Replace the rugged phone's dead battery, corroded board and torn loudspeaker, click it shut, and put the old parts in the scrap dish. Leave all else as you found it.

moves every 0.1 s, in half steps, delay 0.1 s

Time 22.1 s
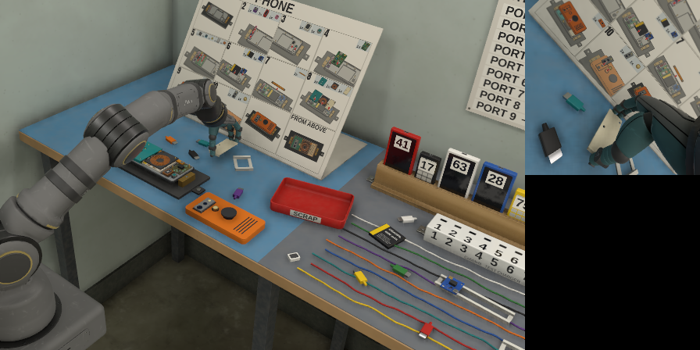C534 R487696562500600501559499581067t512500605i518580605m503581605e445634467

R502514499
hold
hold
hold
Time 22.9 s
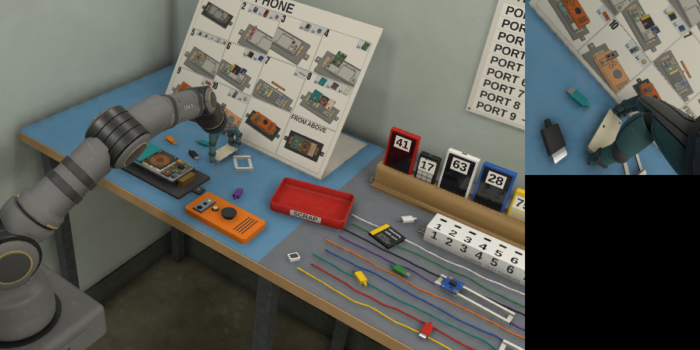C534 R487698562501600501559499581070t512498604i518581605m503582605e445634467

Rt500499500i500502500m500502500
Rt500499500i500502500m500502500
Rt500495500i500505500m500505500
Rt500493499i500506499m500506500
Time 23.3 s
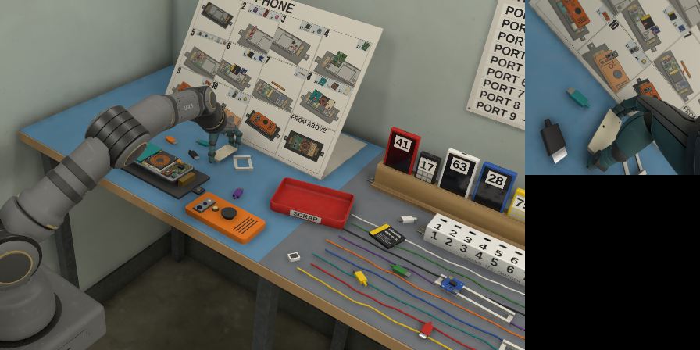C534 R487698562501600501559499581076t512496604i518585605m503585605e445634467

Ri500503499m500504500
hold
hold
hold
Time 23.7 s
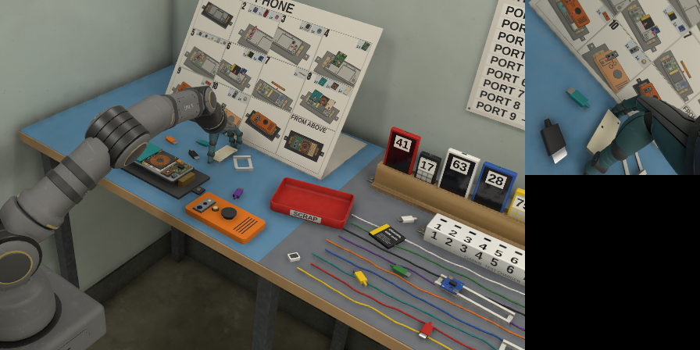C534 R487698562501600501559499581081t512490603i518588604m503588605e445634467

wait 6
R500496500
R500486500
R499470498
R495450497e498488488
R485432494
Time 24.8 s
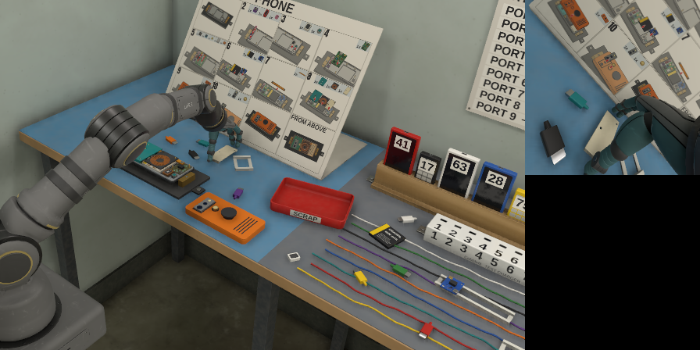C534 R487694562501600501559499581081t512490603i518588604m503588605e445633466

R466424489
R442428483
R413448473
R390468466
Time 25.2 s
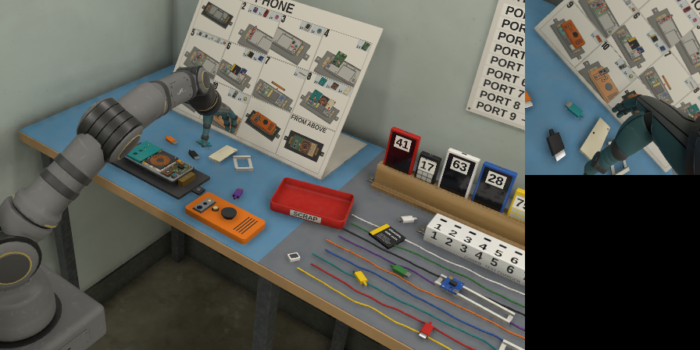C534 R480683560501600501559498581081t512490603i518588604m503588605e440625462

R376486462
R371496459
R373500459
R380502461
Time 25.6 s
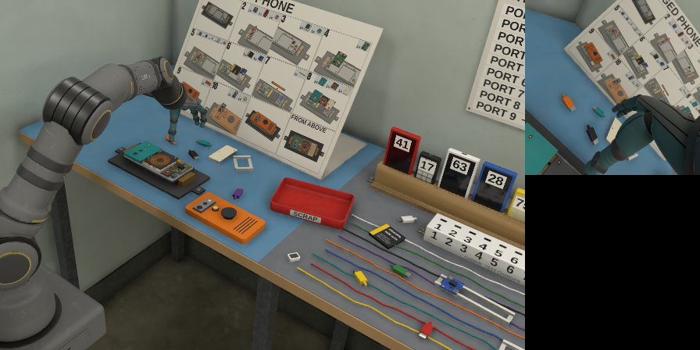C534 R459681554501600502559498581081t512490603i518588604m503588605e428614455

R399510469
R421522476
R452530485
R474534493
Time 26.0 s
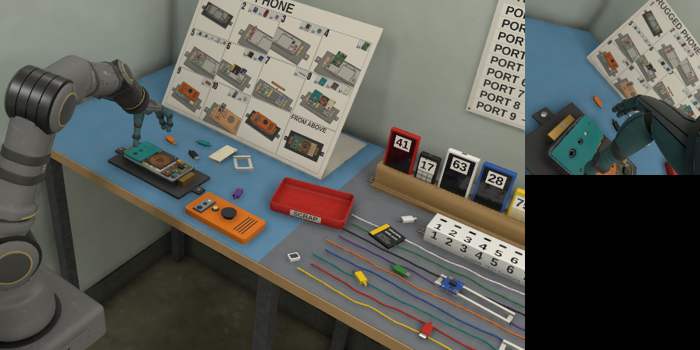C534 R442683548501600501559498581081t512490603i518588604m503588605e420610451

R492526496
hold
hold
hold
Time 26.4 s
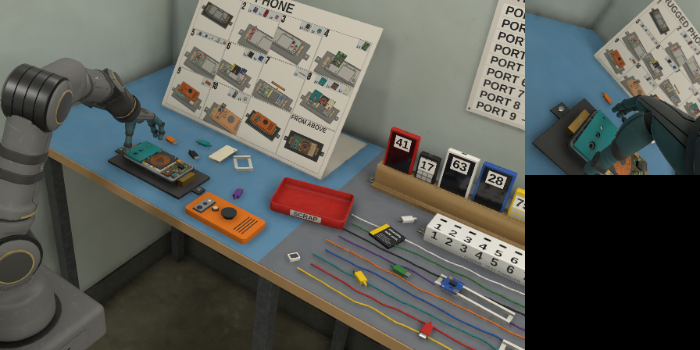C534 R440687548501600501559499581081t512490603i518588604m503588605e420610452

hold
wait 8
R502508499
R502516499498498501500
R502522499e514506507
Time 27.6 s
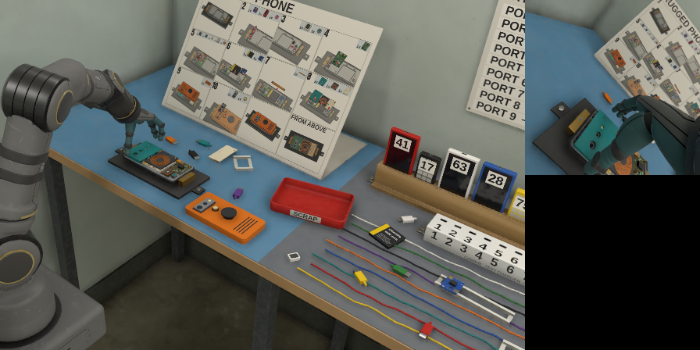C534 R440688548501600501558499581081t512490603i518588604m503588605e420610453

R500520500
R500518500
R500514500
R503508500
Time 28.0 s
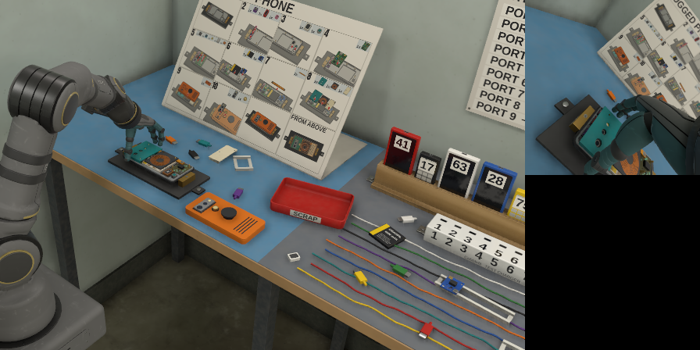C534 R440691548500600500558500582081t512490603i518588604m503588605e422611454

hold
hold
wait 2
Rt500509501i499491501m500495500
hold
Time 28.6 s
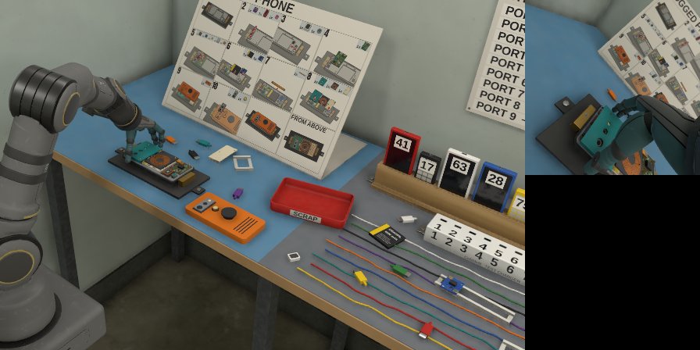C534 R440692548500600500558500582081t512492604i518586605m503587605e422611454

Rm500495500
Rt500501500i500499500m500495500
Rm500495500
Rm500495500
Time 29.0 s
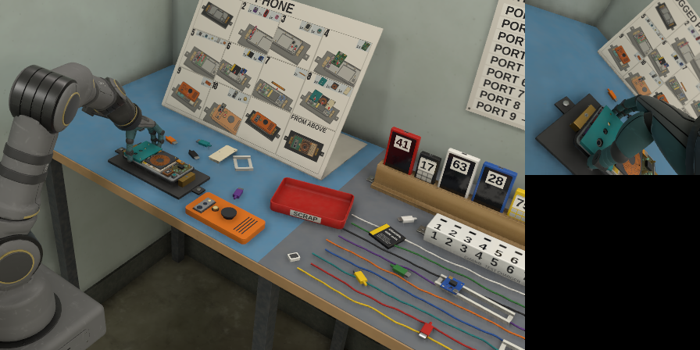C534 R440692548500600500558499582072t512496604i518581605m503581605e422611454

Rt500507501i500495501m500499500
Rt501523501i500485501m500494500
Rt502538497i500476500m500489500
Rt503542494i499472498m500486499
hold
Rm501486499
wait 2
R500492500
R500484500
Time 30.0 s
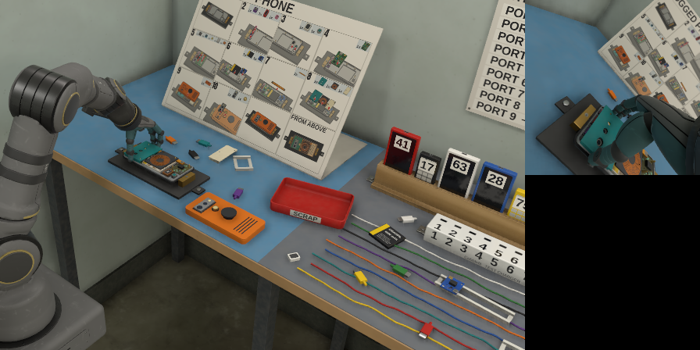C534 R440692548500600500558500582067t513500605i517580605m504580605e422611454

R500476500
R500472500
R497468505
R489464512
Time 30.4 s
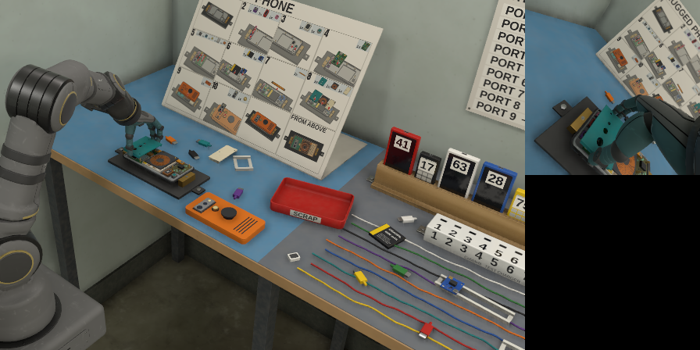C534 R440687548500600500558499582067t513500605i517580605m504580605e421610452

R478468523
R465476536
R449488555
R436494568
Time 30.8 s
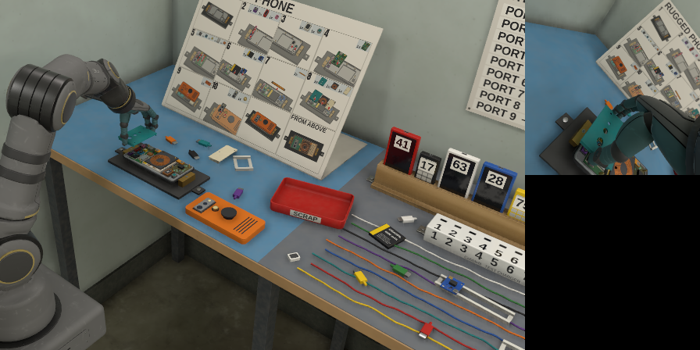C534 R434683554500600500558500582067t513500605i517580605m504580605e421612456

R427502575
R426508576t501540494i500472498m500486499
R434522567
R445536556e494542562
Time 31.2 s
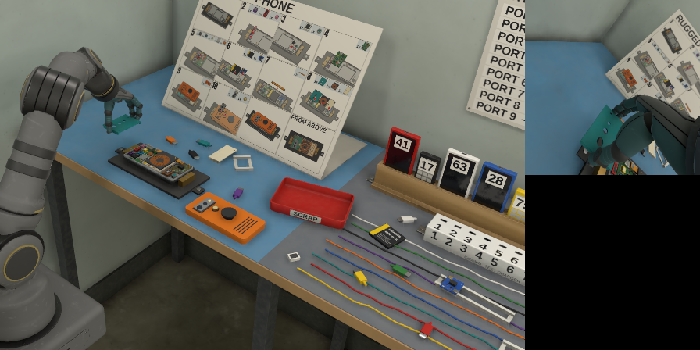C534 R422684566500600500558500581067t512500605i518579605m504580605e420618468

R462552539e496538549
R475558526
R487554513
R494544505
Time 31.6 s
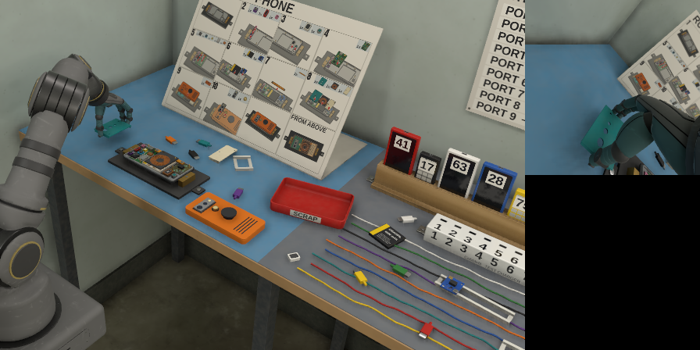C534 R416693572500600500558500582067t512500605i518579605m504580605e420624475

R501532502
R500522500
R502512499
hold
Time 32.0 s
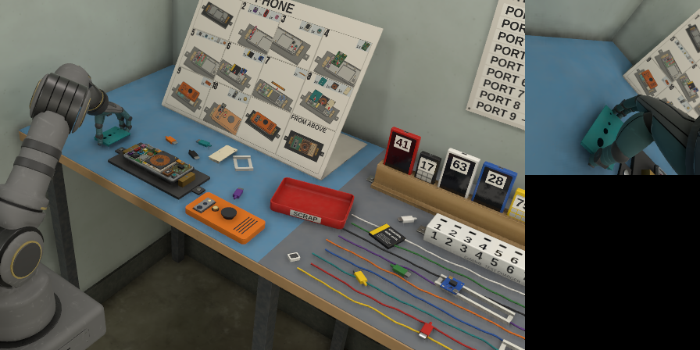C534 R416698572500600500558500582067t512500605i518579605m504580605e419625477

Rt504540494
hold
hold
Rt501521500i499486501m500493500
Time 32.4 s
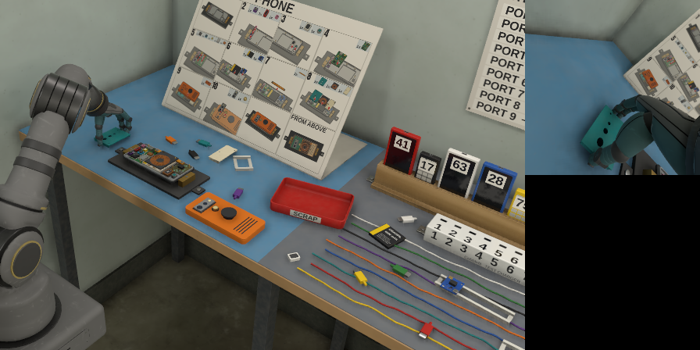C534 R416698572500600500558499582067t513500605i518579605m504580605e419625477

Rt499500500i500499500m500500501
Rt499499500i500501500m500501500
Rt499499500i500502500m500502500
Rt500499500i500502500m500503499
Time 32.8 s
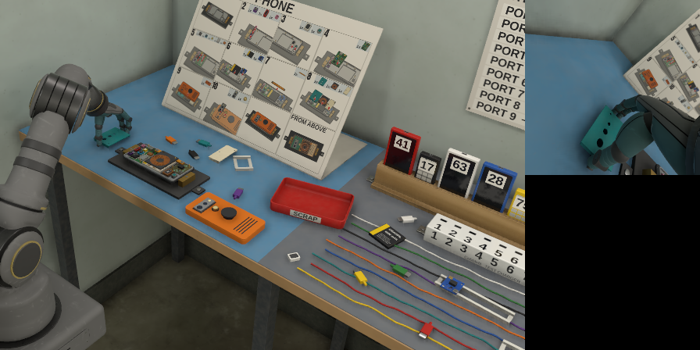C534 R416698572500600500558499582072t512496604i518581605m504582605e420625477

Rt500499500i500503500m500503500
Rt500494499i500506499m500508500
Rt501495499m500505500
Rm500505500
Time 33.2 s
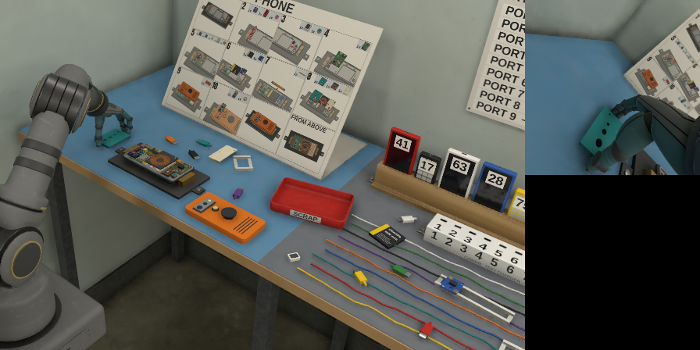C534 R416698572500600500558499582081t512492604i518587604m504588605e420625477

Rm500501500
hold
Rt500499500m500499500
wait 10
R502492499
R502480499
R504460499
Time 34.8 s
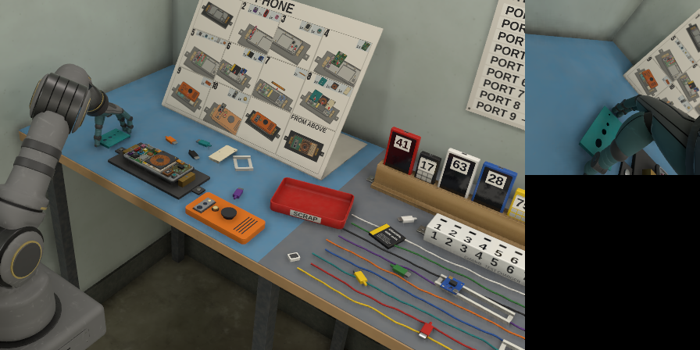C534 R416697572500600500558499582081t512490603i518588604m504589605e420625476

R508440494
R520428484
R536424468
R559436449
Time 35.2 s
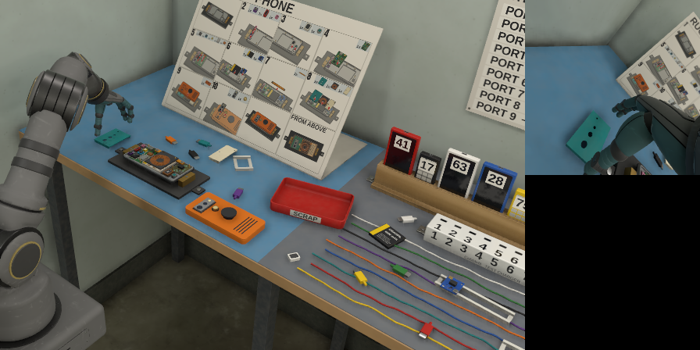C534 R419686570500600501558499582081t512490603i518588604m504589605e420621471

R578456431499500498500
R593478418e514456419
R600490411497500497500e508462418
R602498409
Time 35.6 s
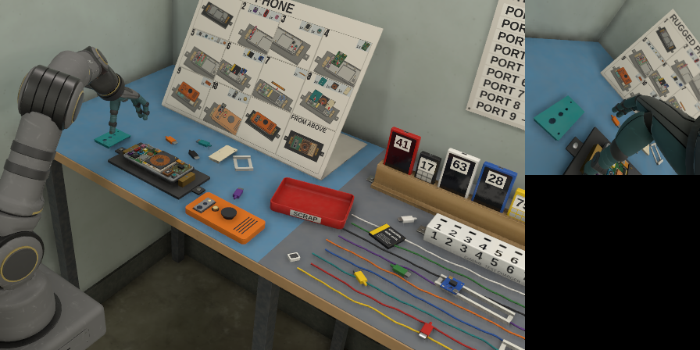C534 R433681557501600500558499582081t512490603i518588604m504589605e422613458

R598500412
R587506424
R572516436499502498500
R550528457
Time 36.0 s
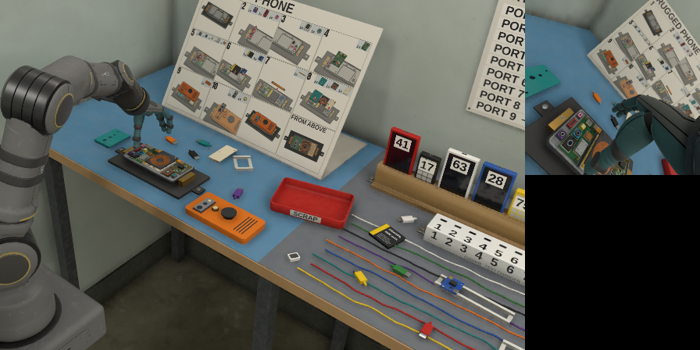C534 R449682543502600500558499582081t512490603i518588604m504589605e420609448

R528534474
R514530489497500500500
R506518495
hold
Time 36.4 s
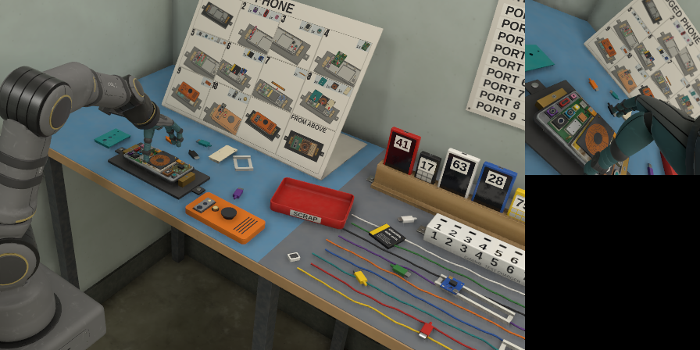C534 R452687540503600499558499581081t512490603i518588604m504589605e421609448

hold
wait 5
Rt500508501i500492501m500496500
Rt500514501i500487501m500491500
Rt500515501i500485501m500488500
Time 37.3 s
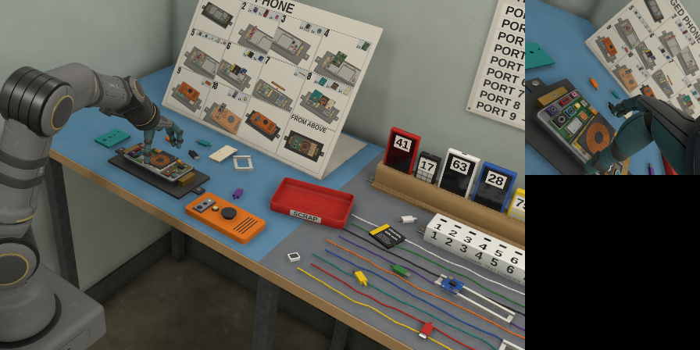C534 R452687540503600499558500581073t513497604i518581605m504585605e421609448

Rt500507500i500494500m500488500
Rt500505500i500496500m500495500
Rm500495500
Rt500507500i500496500m500499500
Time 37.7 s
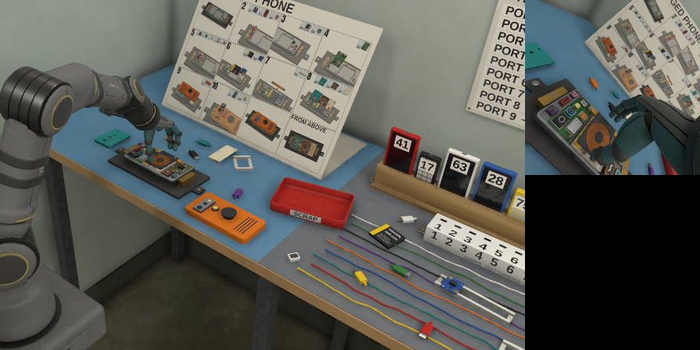C534 R452687540503600499558500581055t513506605i518573605m504574605e421609448

Rt500501500i500499500
Rm500499500
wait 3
R502504499
R500510500502500499500
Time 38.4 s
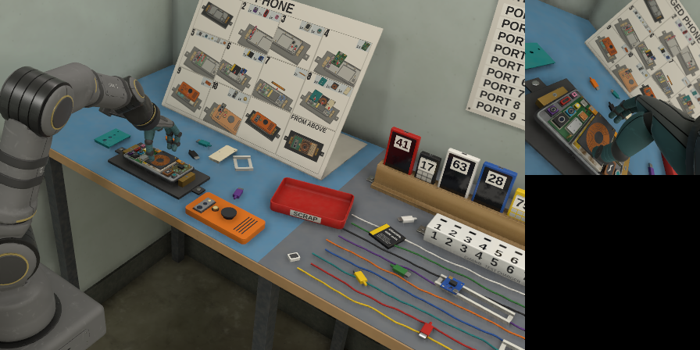C534 R452687540503600499558499581052t513508605i518571605m504572605e421609448

R500516500
R501518502
R503516500
R500510500
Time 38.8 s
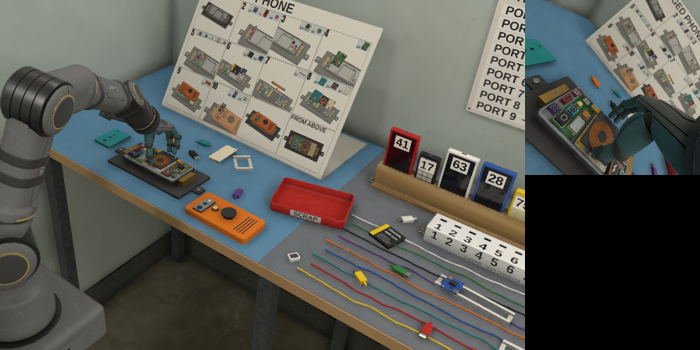C534 R452690540503600499558499581052t513507605i518571605m504572605e422610449

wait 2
Rt501501500i500499500m500499500
Rt501505500i500495500m500495500
hold
Ri500495500m500495500
Rt501505500i500495500m500495500
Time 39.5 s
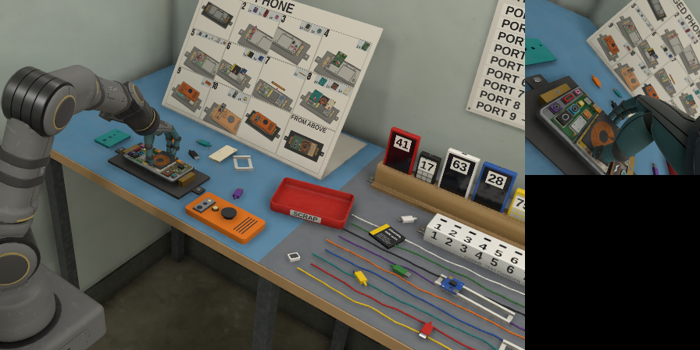C534 R452690540503600499558499581047t512509604i518568605m504570605e422610449

Rt501500500i500495500m500499500
Ri500499500
Rt501506500i500497500m500498500
Rt501511499i499494499m500496499
Rt501515499i499491499m500495499
hold
hold
Ri500491499
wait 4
R503504500
R503498500
R502490499
R502482499
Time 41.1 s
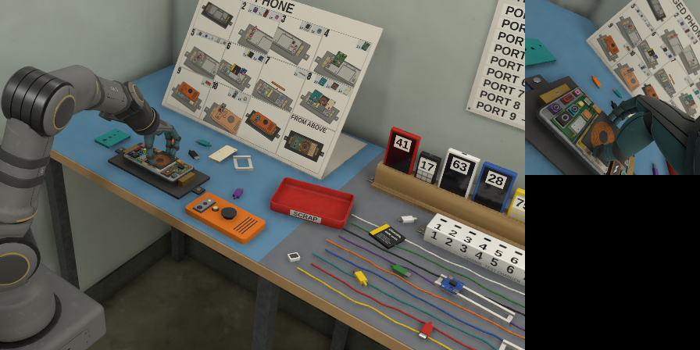C534 R452690540503600499558499581046t512509605i518567605m504570605e422610449

R502478499
hold
hold
hold
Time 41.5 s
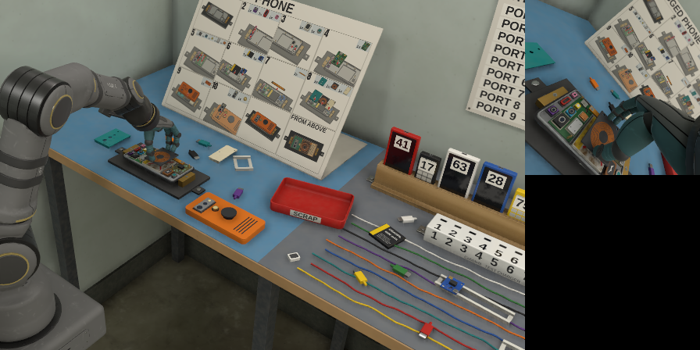C534 R452687540503600499558499581046t512509605i518567605m504570605e421609448

hold
R500486503
R497474505
R484468515
R470472527
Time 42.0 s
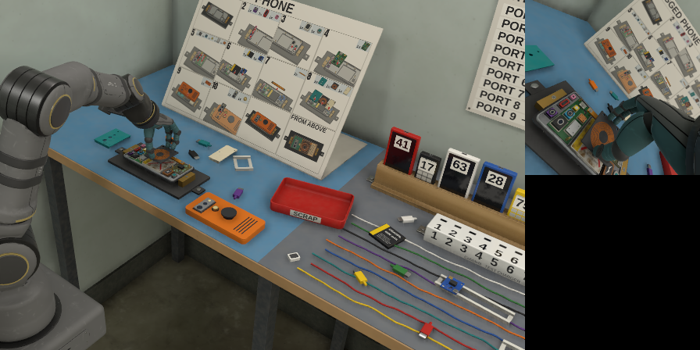C534 R452684541503600499558499581046t512509605i518567605m504570605e420609447

R450482546501500502500
R436492560
R420498576
R411500583501500502500e514530568
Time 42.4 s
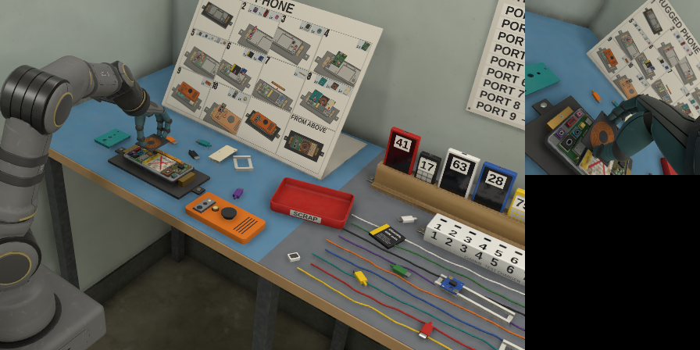C534 R443681549503600500558499581046t512509605i518567605m504570605e421611453

R404500588503500503500
R404502588
R414512581
R426524568
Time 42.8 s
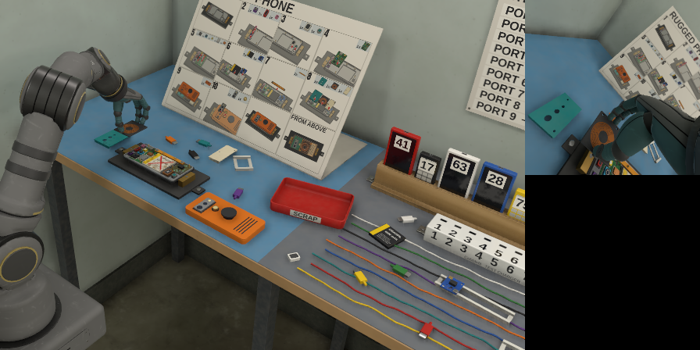C534 R427682564501600500558499581046t512509605i518567605m504570605e422618467

R447542549503500500500
R463554533
R480556519
R489546509
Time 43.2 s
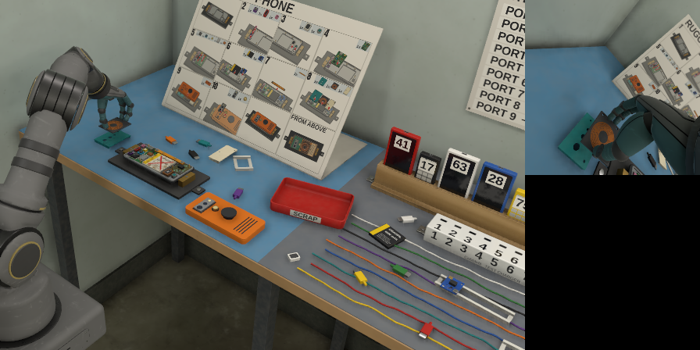C534 R417689573501600501559499581046t512509605i518567605m504570605e419624475

R498534501
R502524499
hold
hold
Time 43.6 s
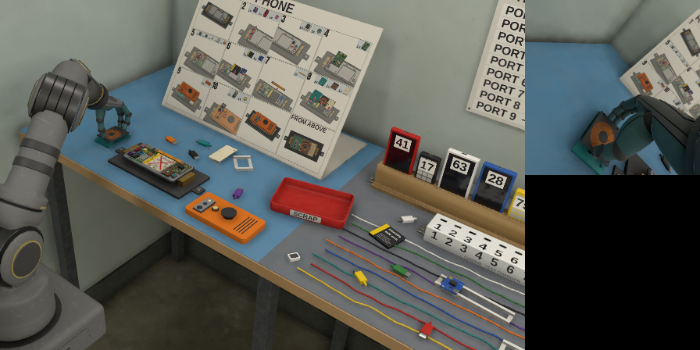C534 R417695573501600501558498581046t512509605i518567605m504570605e419625477

hold
R500500500
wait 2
Rt501512499i500493499m500496499
Rt501505500i500499500m500500499
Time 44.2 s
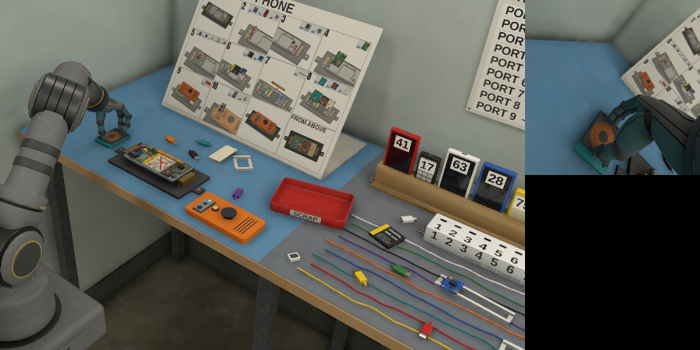C534 R417696573501600501558498581046t512509605i518567605m504570605e419625477

Rt501497500i500506500m500504500
Rt501494500i500508500m500506500
Rt500492500i500508500
Rt500495500
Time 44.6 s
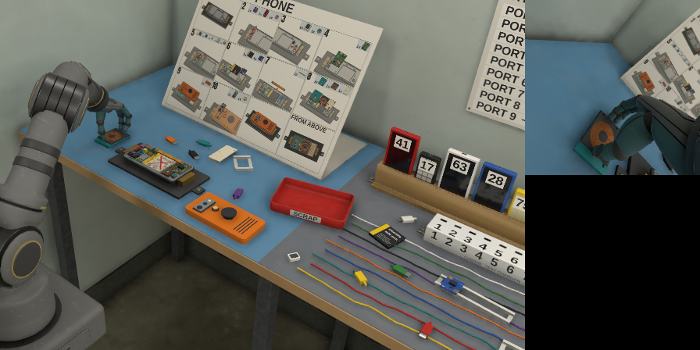C534 R416696573501600501558498581055t513506605i518573606m504574605e419625477

Ri500501500
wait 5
R502494499
R502486499
R502478499
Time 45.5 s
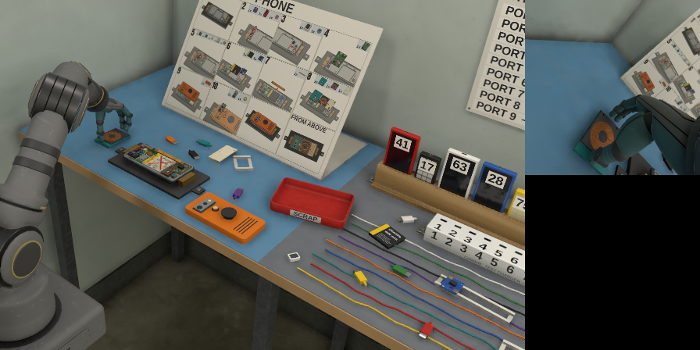C534 R416695573501600501558498581060t513503605i518575605m504576605e419625477

R502474499
R502478499
R503484500
hold
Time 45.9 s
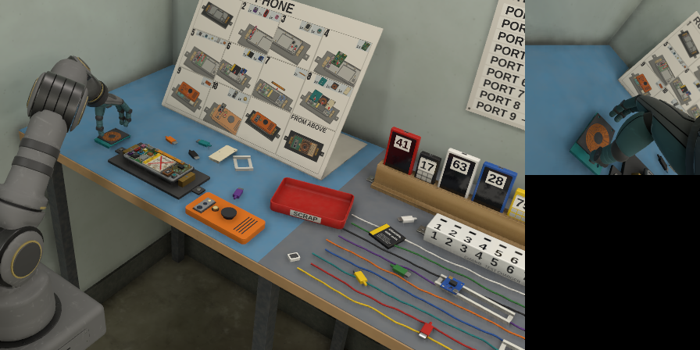C534 R416692573501600501558498581060t513503605i518575605m504576605e419624476

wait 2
R502500499
hold
Rt500499500i499502500m500496499
Rt500494500i498507500m500481492
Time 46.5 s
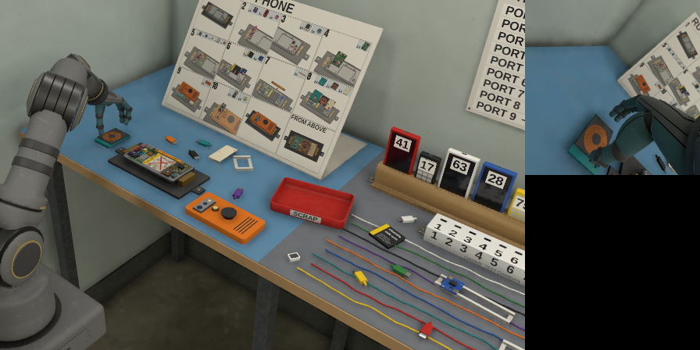C534 R417691573501600501558498581060t513503605i518576606m504575605e419624476

Rt500490499i496511499m501465474
Rt500489498i496511498m501467463
Rt500492498
Rt500495499
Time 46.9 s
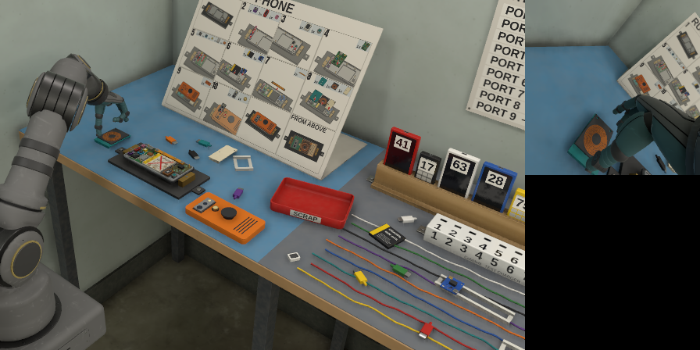C534 R417691573501600501558498581058t512492603i514588604m505537570e419624476

Rm500498494
Rm500500496
Rm500501496
R502494499t500509501i499491500
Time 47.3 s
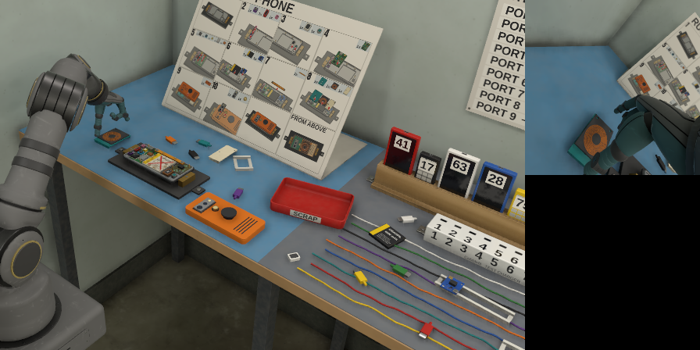C534 R417691573501600501558498581061t512489603i513589604m505536563e419624476

R502484499t500513497i499484492
R503470497t500515490i500484488
R509458492t500513487i500489488e509490485
R521454485t501510490i501490494
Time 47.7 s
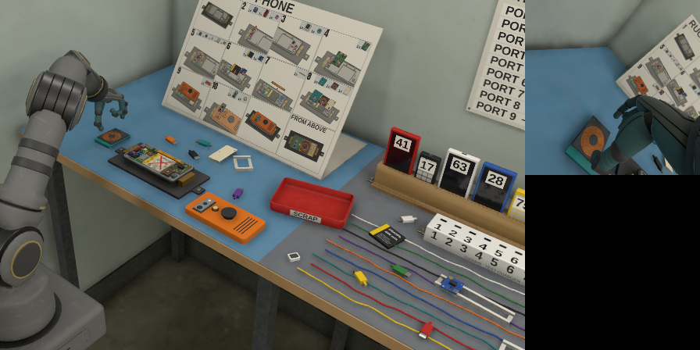C534 R417687573501600501558498581035t513506596i513570593m505537562e419623474

R538462474t501511494i501490498
R556474462502500499500t501510498i501489500
R573486448503500497500t501511499i501489500
R589494438t501509500i501495500
